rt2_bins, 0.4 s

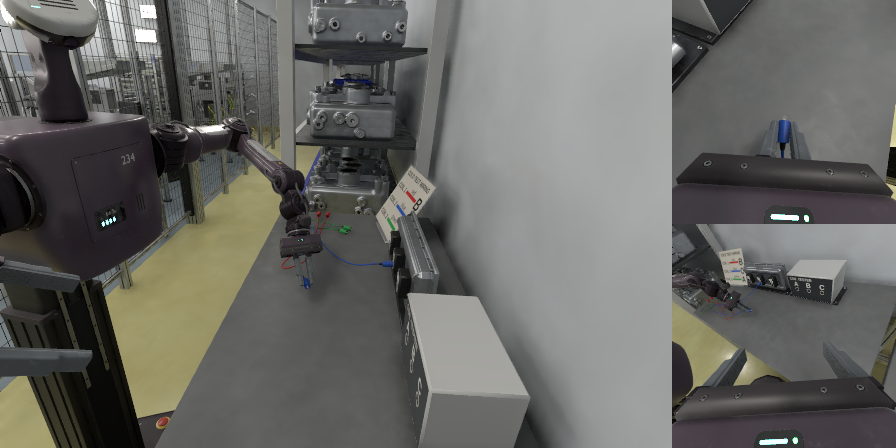R 332 -302 1174, 46 69 -56, 73 -65 -21, 110. L 435 236 909, 33 -53 -78, -87 -50 -2, 15. Base. Camera 677 -549 1433, -19 90 -40, 97 22 3

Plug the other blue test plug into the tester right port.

0 128 128 128 128 128 128 0 181 81 138 147 121 180 255 128 128 128
